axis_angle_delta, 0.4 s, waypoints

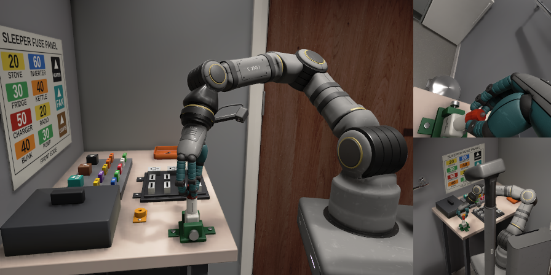R 409 151 970, 0 -1 -100, 20 98 -1, 12, tips 13 26 104, 21 51 105, 5 52 105. Base. Camera 314 629 1188, 14 -96 -24, -99 -15 2

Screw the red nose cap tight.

position: 0.0 0.0 0.0; rotation: 0.03 -0.02 -1.00 17.6; gripper: 1.8; thumb: 0.0 -0.3 0.0; index: 0.0 0.2 0.0; middle: 0.0 0.3 0.0
base: 0.0 0.0 0.0
